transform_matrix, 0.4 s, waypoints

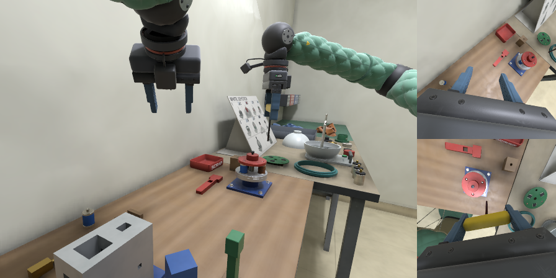R 574 -363 222, 0 0 -100, 45 -89 0, 79. L 691 -50 251, 36 -52 -77, -81 -59 2, 58. Camera 393 293 283, 50 -84 -22, -85 -52 4
right matrix: 0.891 0.454 -0.004 0.574 0.454 -0.891 0.000 -0.363 -0.003 -0.002 -1.000 0.222; gripper: 0.079
left matrix: 0.466 -0.809 0.358 0.691 -0.619 -0.587 -0.522 -0.050 0.633 0.021 -0.774 0.251; gripper: 0.058

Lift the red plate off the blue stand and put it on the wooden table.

right matrix: 0.957 0.290 -0.005 0.529 0.290 -0.957 -0.006 -0.448 -0.006 0.004 -1.000 0.223; gripper: 0.069
left matrix: 0.498 -0.804 0.326 0.658 -0.662 -0.595 -0.456 -0.147 0.561 0.011 -0.828 0.228
